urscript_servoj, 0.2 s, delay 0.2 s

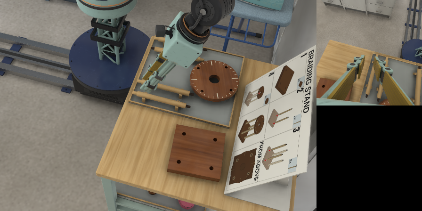R joints -45 42 103 -31 51 -30, 626 404 146, 14 -42 -89, -98 -16 -8, 32. Torso joints 156. Camera 1318 610 1092, -54 -14 -83, -29 96 3
servoj([-0.7857, 0.7414, 1.8022, -0.5415, 0.8928, -0.5259])
rq_move(209)
set_torso([0.156])

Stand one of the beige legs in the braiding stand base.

servoj([-0.7868, 0.8016, 1.7243, -0.3070, 0.8630, -0.5654])
